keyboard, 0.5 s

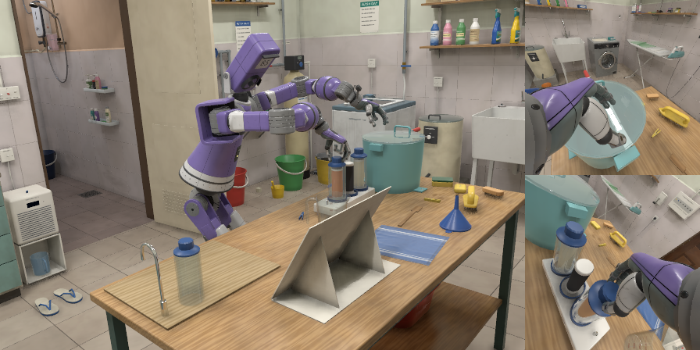R 290 516 1960, 0 100 0, 99 0 -13, 36, tips 15 20 124, 24 71 125, 7 71 125, -10 43 56. L 520 412 2179, 34 82 -46, -80 0 -60, 63, tips 15 -8 124, 24 -86 125, 6 -86 125, -10 -40 66. Base. Camera 742, -2 28 96, 100 5 0

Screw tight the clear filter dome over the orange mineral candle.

R> w1 e43 x15 thumb 2 1 0
